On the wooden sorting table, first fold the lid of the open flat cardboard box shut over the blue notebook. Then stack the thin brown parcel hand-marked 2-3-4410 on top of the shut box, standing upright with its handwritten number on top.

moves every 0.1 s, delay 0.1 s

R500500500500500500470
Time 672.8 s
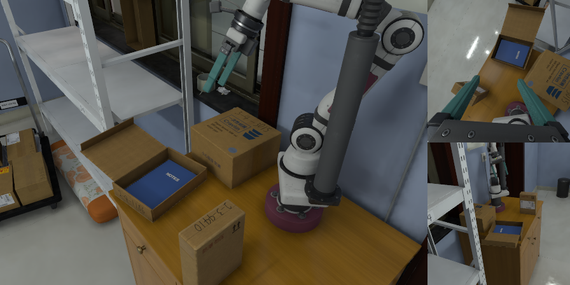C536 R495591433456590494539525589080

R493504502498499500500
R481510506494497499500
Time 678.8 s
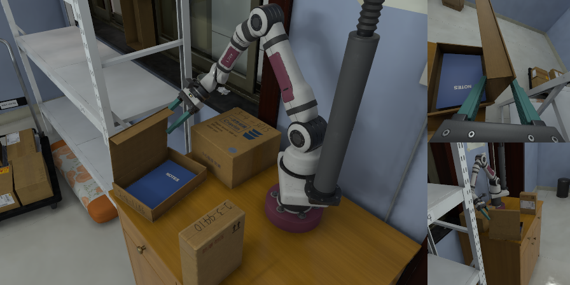C536 R453650478427561470443471577050

R518507489515488500500
R518510488514488499500
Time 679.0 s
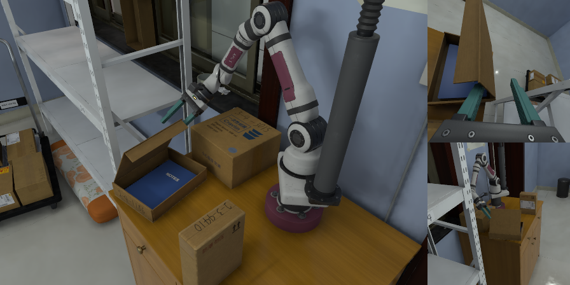C536 R458651475429565471436460566050

R517511487514488498500
R515514486514487497500
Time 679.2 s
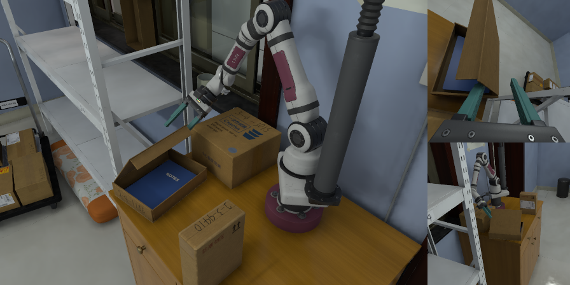C536 R461653473432567471432455558050

R513516487513487496500
R512517488512487496500
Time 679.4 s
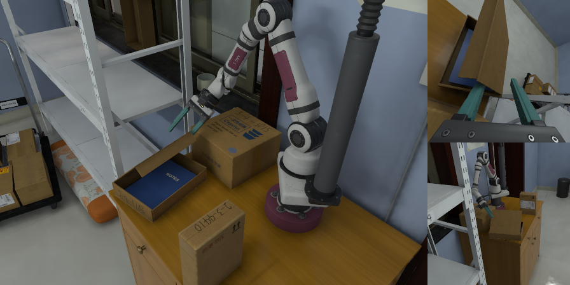C536 R464657470437573473424451543050

R510516489512488496500
R508514491509490497500
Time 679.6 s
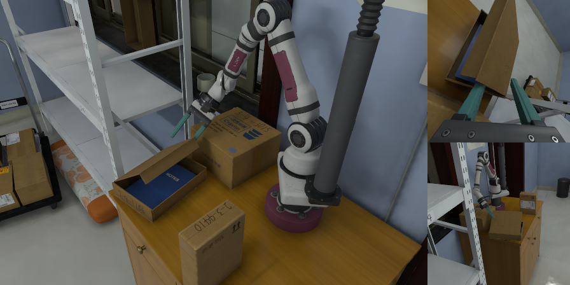C536 R467661467441577474420449531050

R506509494506493498500
R507498499503497498500
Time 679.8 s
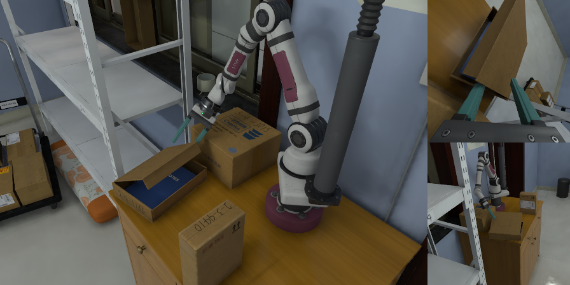C536 R468663466443578474418449526050

R510488503501499499500
R513483505
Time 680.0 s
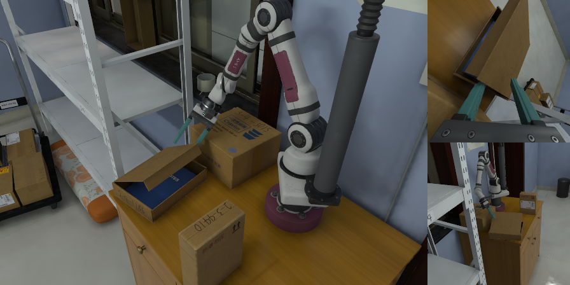C536 R470660467445579475417449523050

R514481506
R514479506
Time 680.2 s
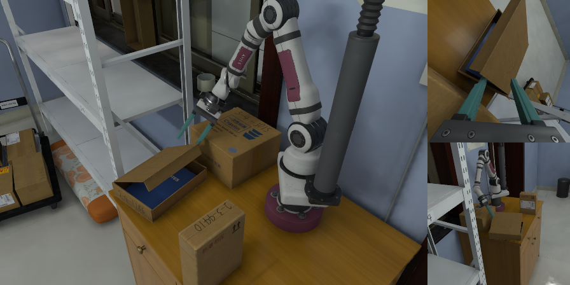C536 R472657468445579475417449523050

R514480506
R508488504
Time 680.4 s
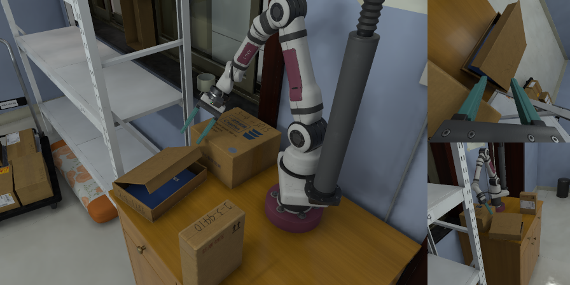C536 R476653469445579475417449523050

R502496502
hold
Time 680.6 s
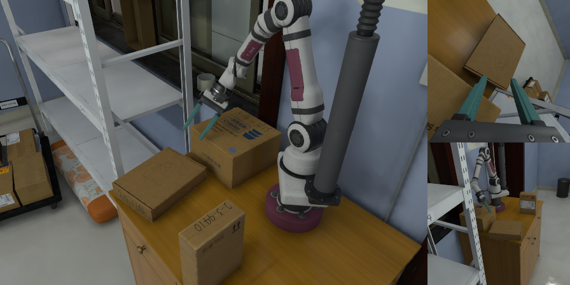C536 R477651470445579475417449523050

hold
R501499493502496501530
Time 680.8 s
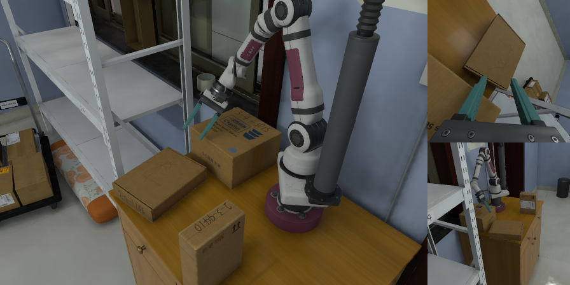C536 R477651470445579475417450523050

R503497486504491502500
R504495480506487503500
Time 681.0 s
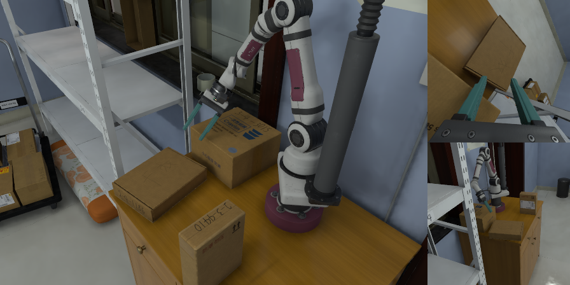C536 R477650468445579474417448519055

R504494476507484504500
R504494474508483504500
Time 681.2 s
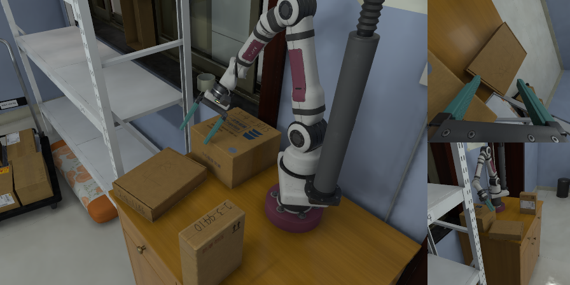C536 R478649462446579472417445504080

R505494473508483504500
R505493472508482504500
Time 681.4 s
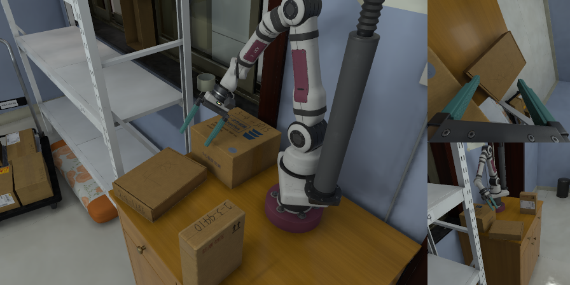C536 R479648456447580471419442490080

R504493472507482503500
R504493473507483503500
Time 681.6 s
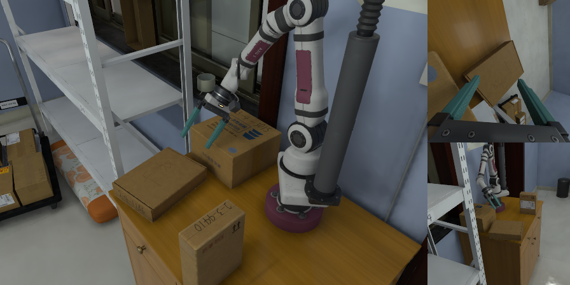C536 R480646450449580468423441476080

R504492473508483504500
R504492473508482504500
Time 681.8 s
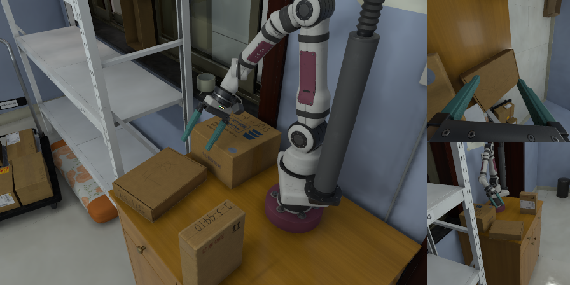C536 R481644444451581467428441463080

R504492472507482504500
R505492472507483504500
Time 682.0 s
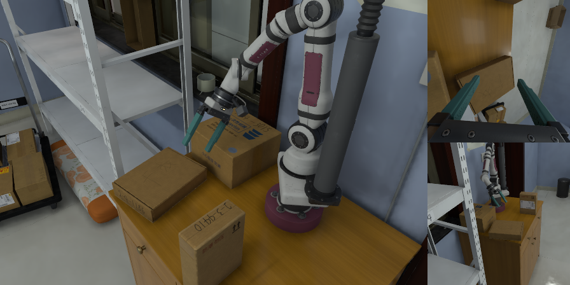C536 R482643438453581466436442450080

R505492472507483504500
R504493472507482504500
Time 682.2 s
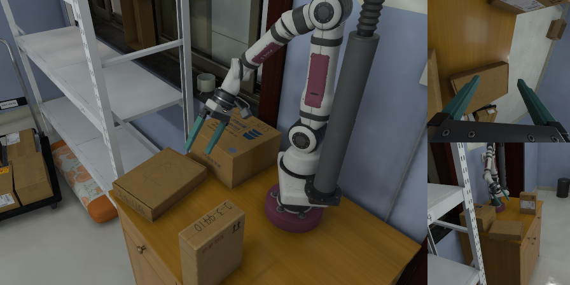C536 R483641434454582466442443442080

R504493472507482504500
R504492472508482504500
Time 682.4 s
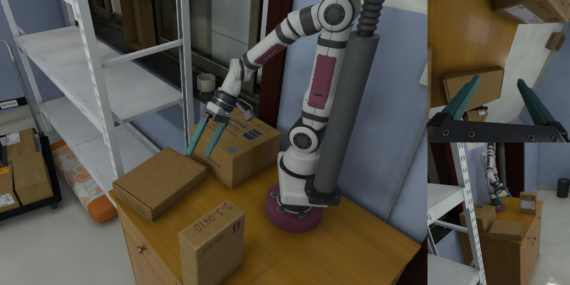C536 R484640426457583464455446429080

R504492472508483504500
R504493472507483504500
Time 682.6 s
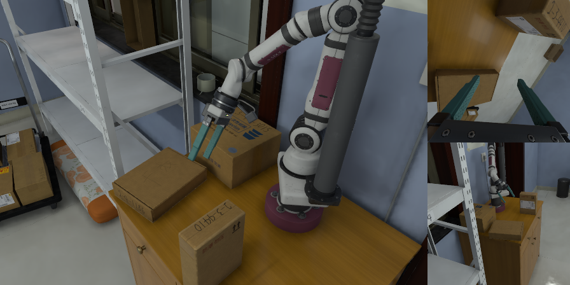C536 R485638422459584464463449422080

R505494472507482504500
R505494472507482504500
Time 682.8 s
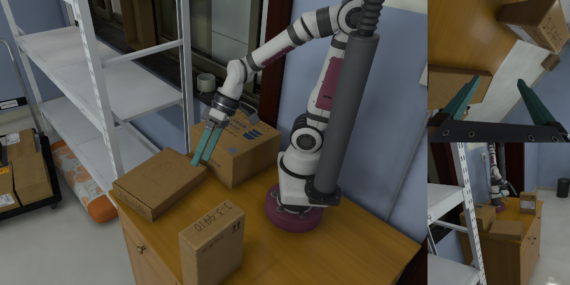C536 R486637414461585464478454414080

R505494471507483503500
R504494472507483503500
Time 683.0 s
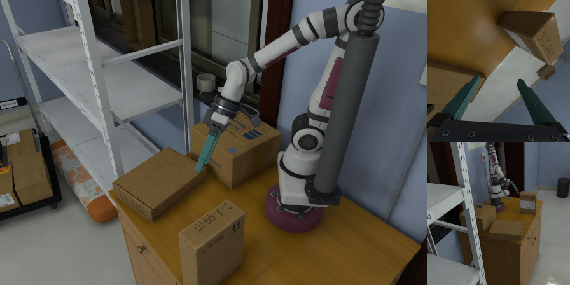C536 R487636408464586465491459409080

R504495472507483504500
R505495472507482504500
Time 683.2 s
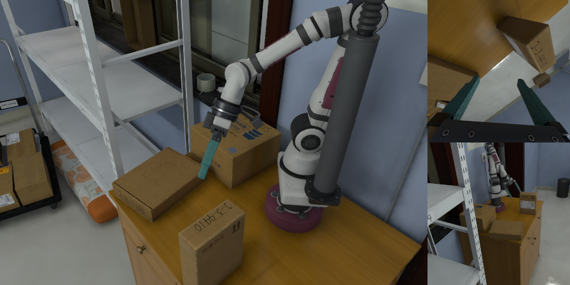C536 R488635404465587465500463407080

R505496472507482504500
R505497472508483504500
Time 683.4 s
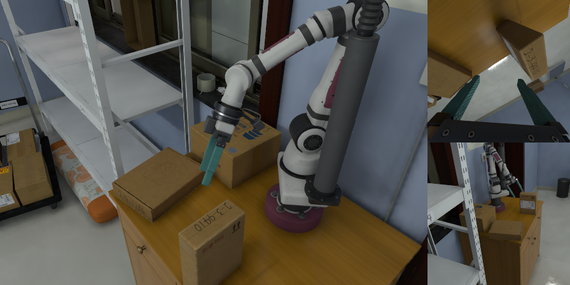C536 R489634398467588466514469406080

R505498472508483504500
R505498472507483504500
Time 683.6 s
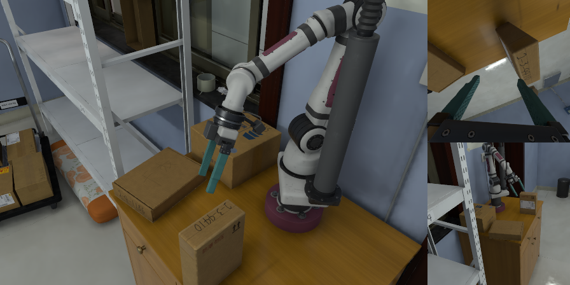C536 R491633391469590468530477407080

R506499472507482504500
R506500472507482503500
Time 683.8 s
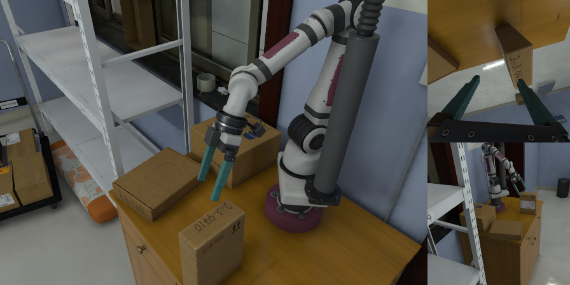C536 R492633385470590470542484411080

R505501472507483503500
R505501474507484504500
